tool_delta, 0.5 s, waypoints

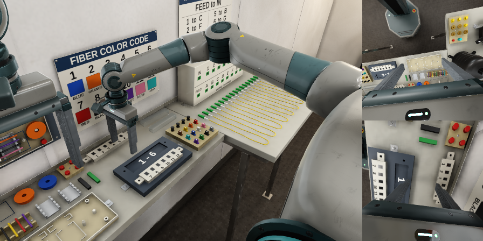R -201 572 689, -1 100 1, -79 -1 61, 88. L -230 310 277, 0 100 0, -65 0 -76, 128. Base. Camera 627, 0 56 83, 100 0 0

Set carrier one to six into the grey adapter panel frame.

R511559516498500499500 L500499500500500500500 B500500500
